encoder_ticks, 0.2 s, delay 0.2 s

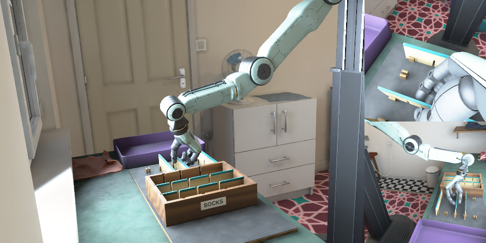R joints -3 43 38 -19 -99 -166, 670 -84 66, 33 -41 -85, -93 -1 -35, 12, tips 19 40 148, 31 71 150, 8 71 150, -14 48 79. Torso joints 729. Base. Camera 1030 1131 525, -29 -93 -23, -95 32 -7
2017,2535,2475,1832,917,164,12,19,40,148,31,71,150,8,71,150,-14,48,79,729,0,0,2048

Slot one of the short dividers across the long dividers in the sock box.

2017,2535,2474,1832,917,165,4,19,45,149,30,63,150,8,72,150,-13,48,79,729,0,0,2048
